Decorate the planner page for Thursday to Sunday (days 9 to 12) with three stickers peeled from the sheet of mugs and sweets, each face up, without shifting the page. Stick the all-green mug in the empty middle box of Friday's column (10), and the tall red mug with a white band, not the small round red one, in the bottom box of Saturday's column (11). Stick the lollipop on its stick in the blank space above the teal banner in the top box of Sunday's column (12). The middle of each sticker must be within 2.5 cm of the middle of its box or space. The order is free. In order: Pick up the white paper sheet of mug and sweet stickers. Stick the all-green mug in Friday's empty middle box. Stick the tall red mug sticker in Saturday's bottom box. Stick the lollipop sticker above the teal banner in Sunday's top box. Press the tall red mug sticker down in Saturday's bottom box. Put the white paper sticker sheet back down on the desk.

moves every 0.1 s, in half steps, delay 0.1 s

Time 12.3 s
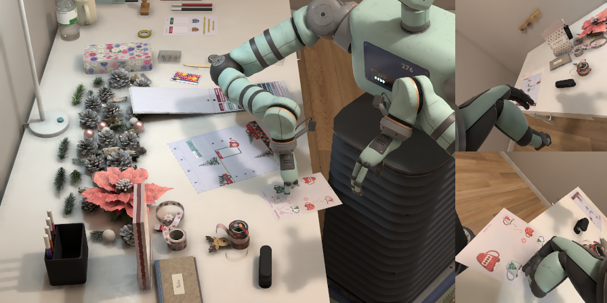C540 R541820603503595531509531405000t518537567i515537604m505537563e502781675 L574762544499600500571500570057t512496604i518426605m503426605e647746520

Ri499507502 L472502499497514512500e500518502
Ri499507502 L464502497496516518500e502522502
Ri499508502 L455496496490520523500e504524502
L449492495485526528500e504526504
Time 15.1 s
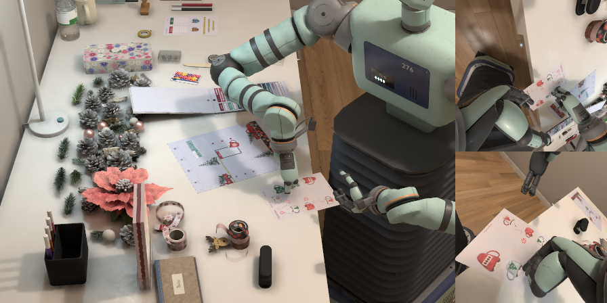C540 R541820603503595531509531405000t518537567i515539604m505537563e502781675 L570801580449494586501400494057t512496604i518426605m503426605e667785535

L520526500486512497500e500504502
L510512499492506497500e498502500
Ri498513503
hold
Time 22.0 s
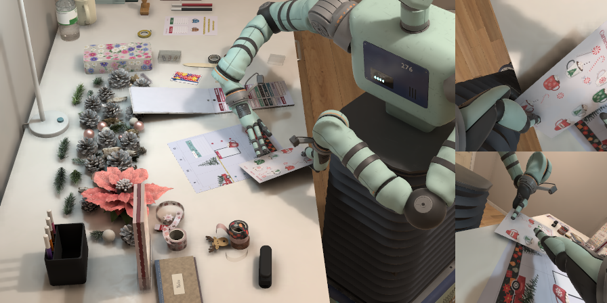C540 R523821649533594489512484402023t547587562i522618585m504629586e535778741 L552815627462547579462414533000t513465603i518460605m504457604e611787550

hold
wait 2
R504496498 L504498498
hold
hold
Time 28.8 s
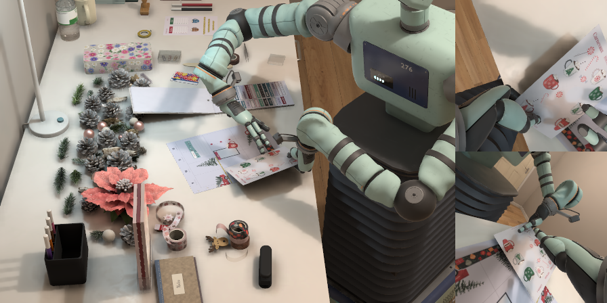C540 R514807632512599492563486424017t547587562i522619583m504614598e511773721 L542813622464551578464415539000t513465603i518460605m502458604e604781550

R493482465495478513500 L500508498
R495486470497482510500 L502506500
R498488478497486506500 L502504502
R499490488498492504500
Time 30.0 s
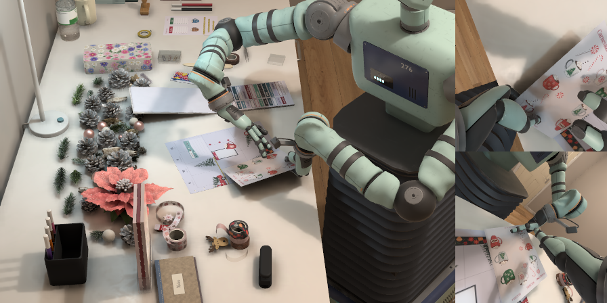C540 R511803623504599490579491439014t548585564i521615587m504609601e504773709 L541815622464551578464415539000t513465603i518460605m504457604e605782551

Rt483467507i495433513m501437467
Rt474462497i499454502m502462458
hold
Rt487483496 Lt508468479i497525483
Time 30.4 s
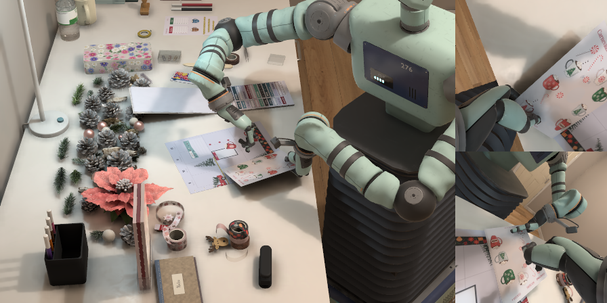C540 R511803623504599490579491439000t528549571i513547606m505538569e504773709 L541815622464551578464415539000t513465603i518460605m504457604e605782551

Rt495494499i500497499
R502498500498498500500t497497499i501496499m500500499
R504500500498492504500 Lt508469479i498524484
R504500498497484508500i501496499 Lt508467479i497525484
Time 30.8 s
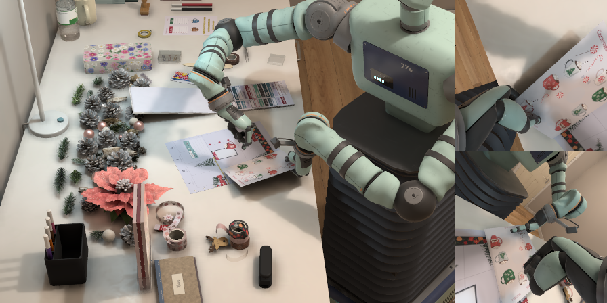C540 R511803623504599490579491440000t519538568i514543605m505537563e504773709 L541815622464551578464415539000t513466603i518460605m504458604e605782551

R506502495495476513500i500497499
R506504495495472515500
R506504495493470515500i499500500
R506504495493470515500i500500501e498514478
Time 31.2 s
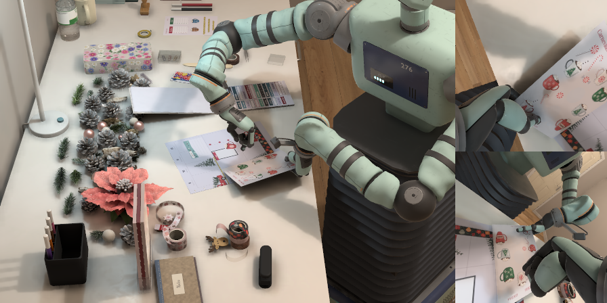C540 R512805622498599487589496454000t518537568i515539604m505537563e503774706 L541815622464551578464415539000t513466603i518460605m504458604e604782551

R506504497493470515500
R506504497495470515500i500501500
R506506495496470516500i500501500
R506508495494470517500
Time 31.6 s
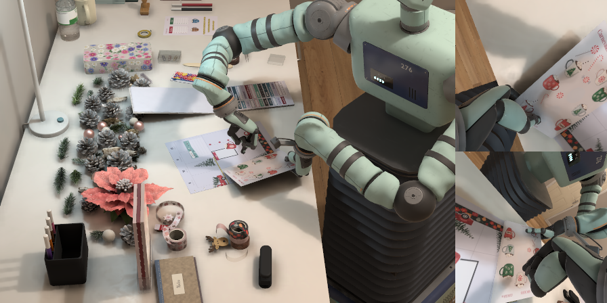C540 R512806621490597480597506478000t518537568i515539604m505537563e503776701 L541815622464551578464415539000t513466603i518460605m504458604e604782551

R508510495493470515500i500501500
R505510493495472513500i500501500
R505512493495478513500i500501500
R506514495497482510500i500501500
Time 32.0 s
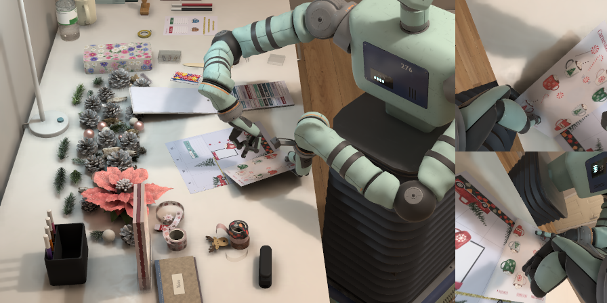C540 R513809620485595473599515498000t518537568i515538604m505537563e502777699 L541815622464551578464415539000t513466603i518460605m504458604e604782551

R506512497497486506500i500501500
R504508498498490504500
Ri500501500
hold
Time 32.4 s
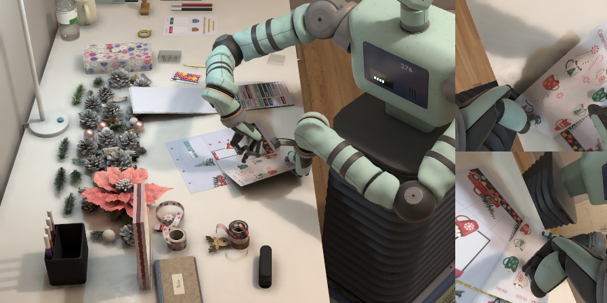C540 R513812619483594469598520508000t518537568i515537604m505537563e503780697 L541815622464551578464415539000t513466603i518460605m504458604e604782551

hold
R504500500i499500500
R506504499
R508508501i500501501
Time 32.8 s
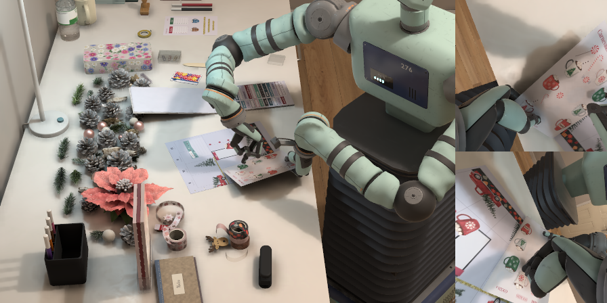C540 R513813618483594469598520509000t518537568i515537604m505537563e503780697 L541815622464551578464415539000t513466603i518460605m504458604e604782551

R508510501i500502501
R508508499i500503501
R504504500
R502502500
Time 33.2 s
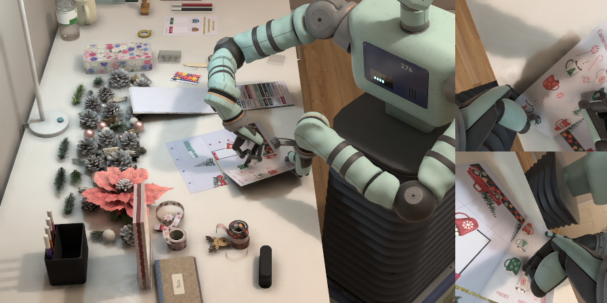C540 R515815618483594469598520509000t518537568i515539604m505537563e505782697 L541815622464551578464415539000t513466603i518460605m504458604e604782551

R504502498
R504502498
R504502498
Ri499502501
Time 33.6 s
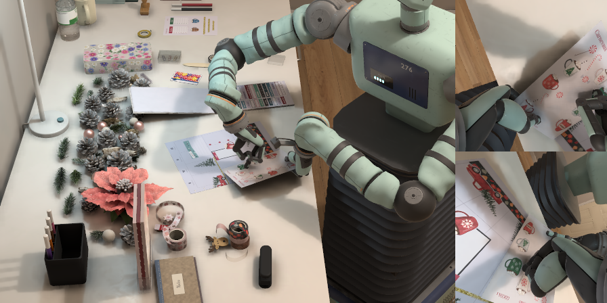C540 R515816618483594469598521508000t518537568i515538604m505537563e505782697 L541815622464551578464415539000t513466603i518460605m504458604e604782551

R502502500i499502501
hold
R500502500i499504501 Lt509467480i496526483
R498504502
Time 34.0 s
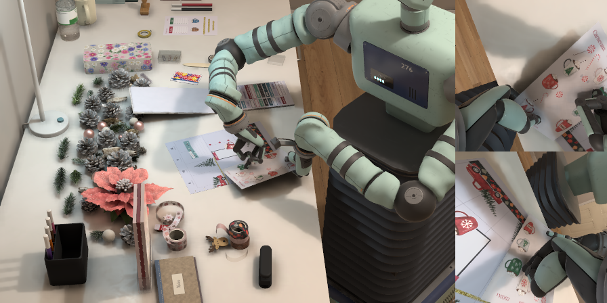C540 R515816618483594469598521509000t518537568i515537604m505537563e505782697 L541816622464551578464415539000t513466603i518460605m504458604e604782551

R499504506
R497504506i498507502
R497504506
R497504508i498508502
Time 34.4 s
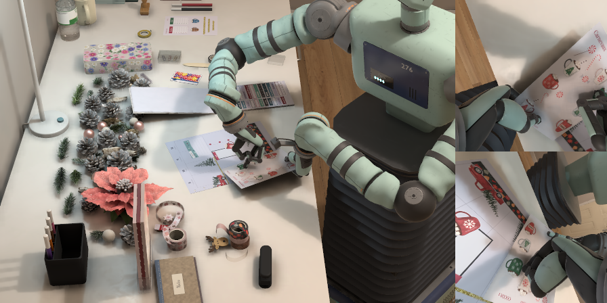C540 R514817619483594469598520508000t518537568i515537603m505537563e505782698 L541816622464551578464415539000t514466603i518460605m504458604e604782551

R495506509
R495506509i498508502
R495506511i498509503
R497506508i498507502
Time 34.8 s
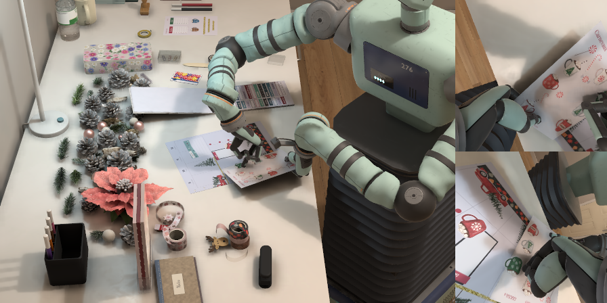C540 R513817621483594469598521508000t518537568i515538604m505537563e505782700 L541816622464551578464415539000t514465603i518460605m504457604e604782551

hold
Ri498507502
hold
Ri498508502 Lm501515490
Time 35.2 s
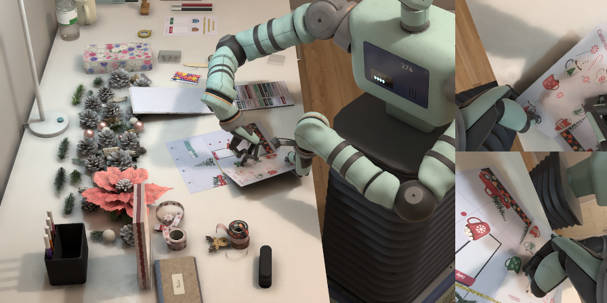C540 R512817622483594469598521508000t518537568i515538604m505537563e506782701 L541816622464551578464415539000t514465603i518460605m504457604e604782551

Ri498509502
hold
hold
Lm502514491
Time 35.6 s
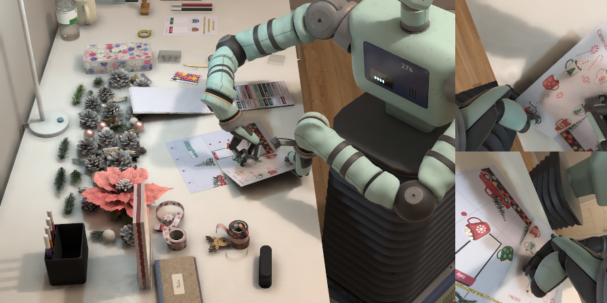C540 R512817622483594469597521508000t518537568i515538604m505537563e506782701 L541816622464551578464415539000t513465603i518460605m503457604e604782551

hold
Ri498510503
hold
hold
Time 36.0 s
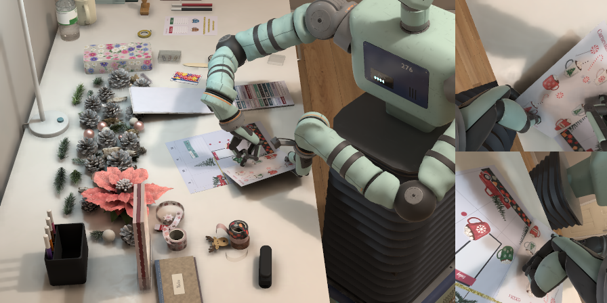C540 R512817622483594469597521508000t518537568i515538604m505537563e506782701 L541816622464551578464415539000t513465603i518460605m503457604e604782551

Ri498511503
hold
hold
hold
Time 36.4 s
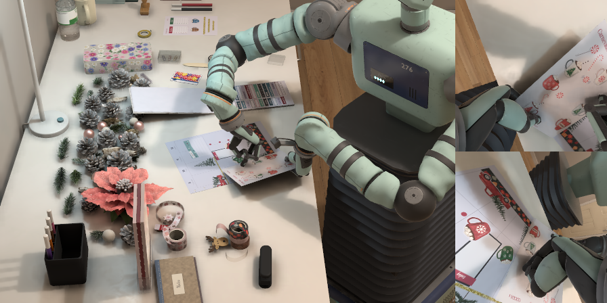C540 R512817622483594469597521508000t518537568i515539604m505537563e505782701 L541816622464551578464415539000t513465603i518460605m503457604e604782551

hold
hold
hold
hold
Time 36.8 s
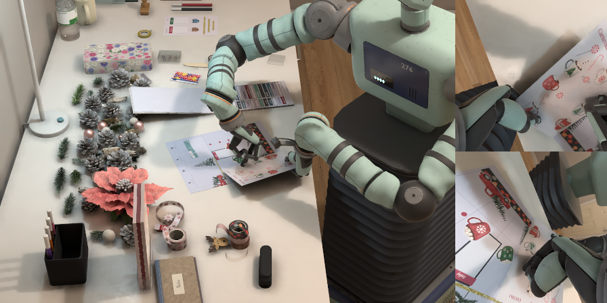C540 R512817622483594469597521508000t518537568i515539604m505537563e505782701 L541816622464551578464415539000t513465603i518460605m503457604e604782551

hold
hold
hold
R502498500
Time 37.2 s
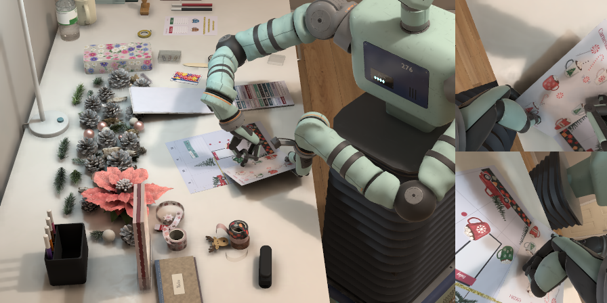C540 R512817622483594469597521508000t518537568i515539604m505537563e505782701 L541816622464551578464415539000t513465603i518460605m503457604e604782551

R502492500500500502500
R502486504505502506500
R501482510511504509500i498509502
R500488520517506514500i500499500
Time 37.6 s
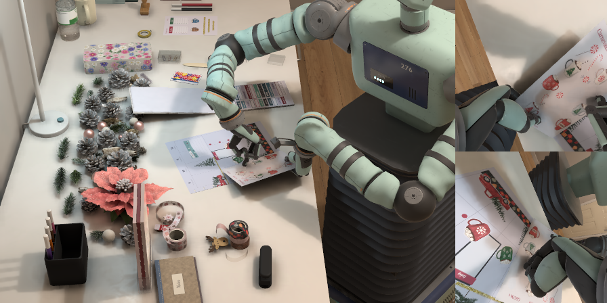C540 R512816622481594471597522508000t518537568i513547606m505537563e505780701 L541815622464551578464415539000t513466603i518460605m503458604e604782551

R498496526522508516500i501494499 L504498500
R497502528524508516500i501493498
R496504526522508516500i501494498
R498510520515506513500
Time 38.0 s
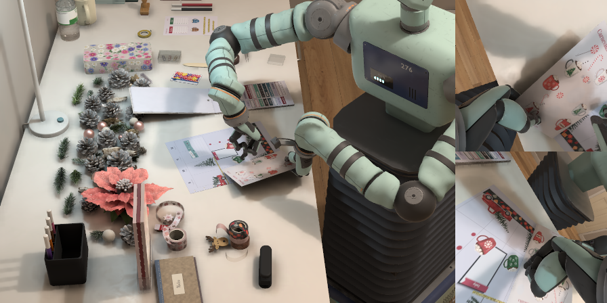C540 R511815628469594487594532507000t518537568i514544606m505537563e501774701 L541815622464551578464415539000t513466604i518460605m503458604e605782551

R501514512509502507500i501497499 Lt508467479m502514490
R501514506504500504500i500497499
R502510502
Ri500499500
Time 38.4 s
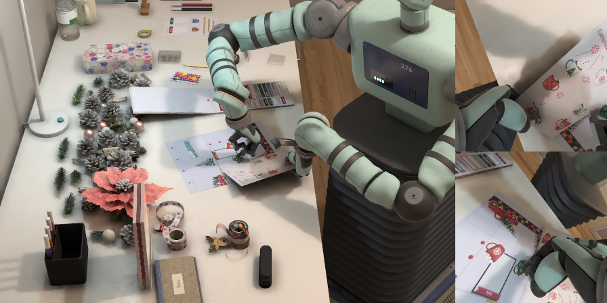C540 R510819631463593495592538508000t518537568i515539604m505537563e501773700 L541815622464551578464415539000t513466603i518460605m503458604e605782551

hold
Ri500501501
hold
hold
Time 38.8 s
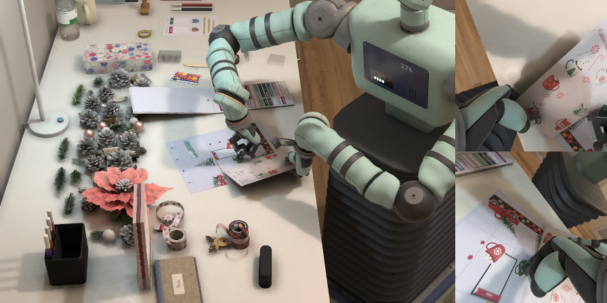C540 R510819631463593495592538508000t518537568i515539604m505537563e501773700 L541815622464551578464415539000t513466603i518460605m503458604e605782551

R502498500
R502502500
R502506500
R502506500
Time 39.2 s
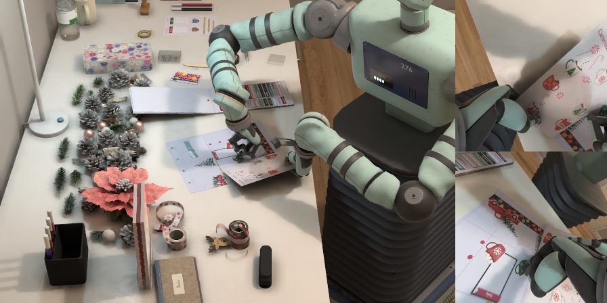C540 R510820631463593495592538508000t518537568i515537604m505537563e501774700 L541815622464551578464415539000t513466603i518460605m503458604e605782551

R500506500i499504501
R498506500i499505502
Ri499506502
R498506500i498507502
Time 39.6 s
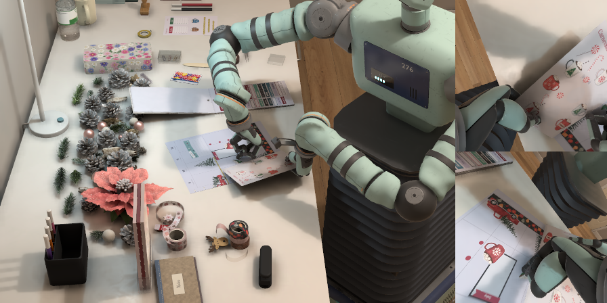C540 R510820631463593495592538508000t518536568i515536603m505537563e501774700 L542815622464551578464415539000t513466603i518460605m503458604e605782551

hold
Ri498508503
Ri498509503
Ri498510503
Ri498510503
Ri498509503
Ri498508503
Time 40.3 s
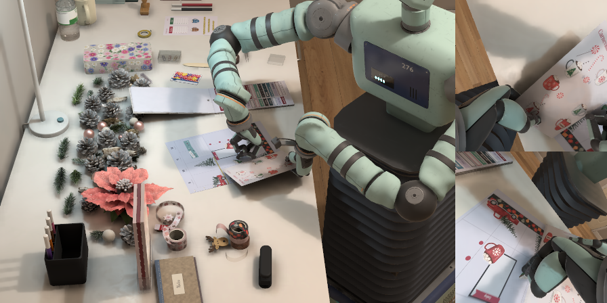C540 R510820631462593495592538508000t518537568i515536603m505537563e501774700 L542815622464551578464415539000t513466603i518460605m503458604e605782551

Ri498509503
Ri498512503
Ri497514504
Ri497513504
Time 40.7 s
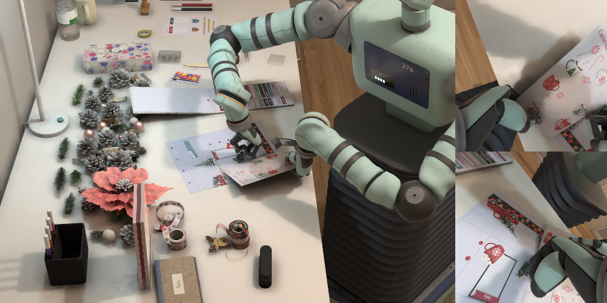C540 R510820631462593495592538508000t518537568i515536603m505537563e501774700 L541815622464551578464415539000t513466603i518460605m503458604e604782551

R498508500
Ri497514504
Ri497515504
hold
Ri497516504
Ri497517504
L500496500
L500492500
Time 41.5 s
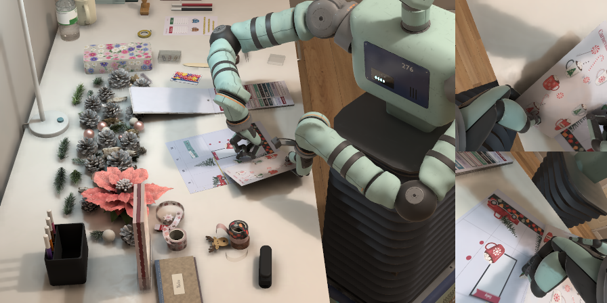C540 R510820631462592495592538508000t518537568i515536603m505537563e501774700 L542815622464551578464415539000t513466603i518460605m503458604e604782551

Ri497517504 L500488500
Ri497518504 L502482500
R500508500 L504476498
R500504500i497519504 L505472491
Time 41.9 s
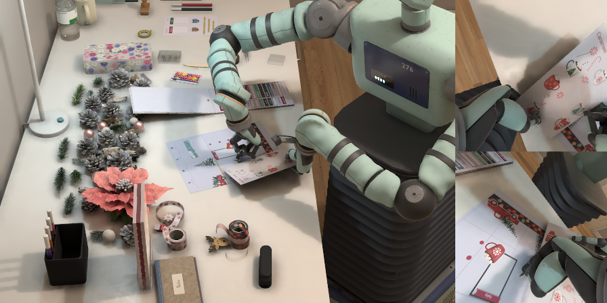C540 R510820631462592495592538508000t518537568i515537603m505537563e501774700 L542812621464551578464415539000t513466603i518460605m503458603e604780550

R500498500 L507470487
R500488500i497519504 L509474487
R502480502i497519504 L509480487
R505468512i497515502 L507488493
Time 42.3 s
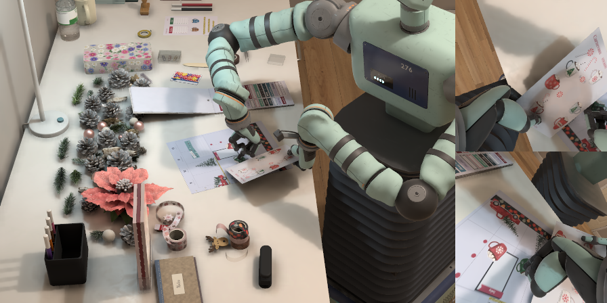C540 R510818631463593495592538508000t518537568i513547606m505537563e500772700 L543807619464551578464415539000t514466604i518460605m504459603e604778548

R506458522i499503500 Li496527482m501512492
R506458526i502489498
R504464524i502487497
R503478514
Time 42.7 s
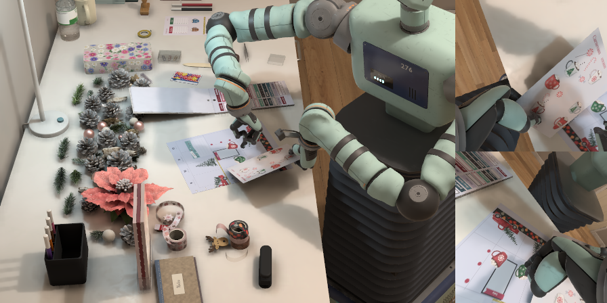C540 R510810636462593495592538508000t518537568i513547606m505537563e499766704 L543807618464551578464415539000t514466604i518460605m504459603e605777547

hold
hold
Ri500501500
R504496502 L502494502498502502500
